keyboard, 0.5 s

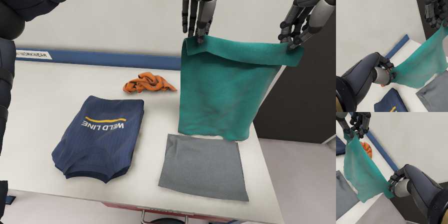R 289 168 365, -1 100 5, -28 -5 96, 2, tips 14 41 123, 21 58 125, 4 58 125, -13 55 122, -28 56 109. L 80 167 388, 1 100 5, -34 5 -94, 2, tips 17 -43 122, 21 -60 125, 4 -60 124, -12 -55 122, -28 -57 109. Base. Head 6 49. Camera 1379, 0 75 66, 100 0 0

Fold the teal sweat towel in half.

R> d3 f32 w32 x2 L> d3 f32 w31 x2
